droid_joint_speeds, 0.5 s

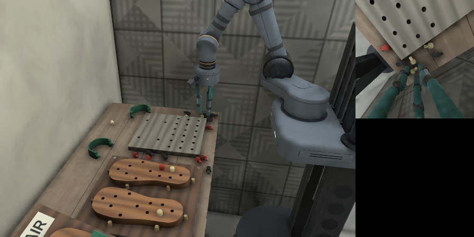R joints 54 -51 18 134 -8 33 72, 410 -142 15, -1 0 -100, 99 12 -1, 30. Torso joints 694. Camera 340 926 648, 15 -83 -54, -98 -17 0

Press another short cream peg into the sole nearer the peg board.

[0.00, -0.01, 0.06, 0.02, 0.03, -0.10, 0.03, 0.86, 0.000]
